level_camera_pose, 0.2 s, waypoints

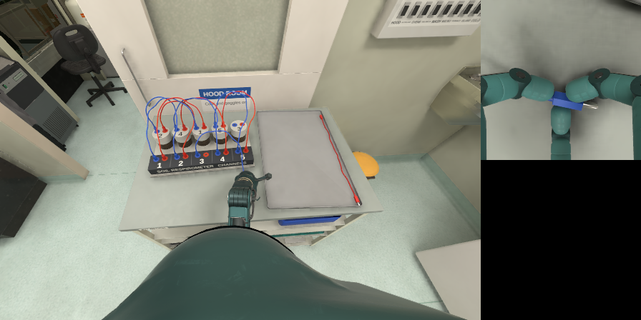R 26 708 343, 6 97 25, -19 26 -95, 15, tips 0 -16 135, 12 7 135, -15 9 135. Base. Head -8 54. Camera 1570, 0 81 58, 100 0 0
R507677336506597525481526405015t500500500i500500500m500500500 B500500500 E500500

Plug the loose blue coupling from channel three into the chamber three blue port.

R506677336506597525481526405012i499500500m503498498 E501500
